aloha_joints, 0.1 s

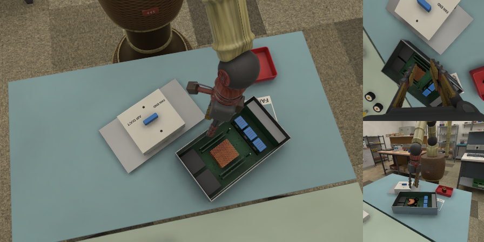R joints -9 24 45 67 -12 40 -43, 688 69 141, 10 -12 -99, -87 47 -15, 41. Torso joints 304. Camera 873 -80 914, -27 8 -96, 28 96 1
[-0.160, 0.411, 0.778, 1.177, -0.210, 0.698, -0.759, 0.31, 0.304]

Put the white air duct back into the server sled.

[-0.145, 0.377, 0.793, 1.224, -0.301, 0.697, -0.850, 0.31, 0.304]
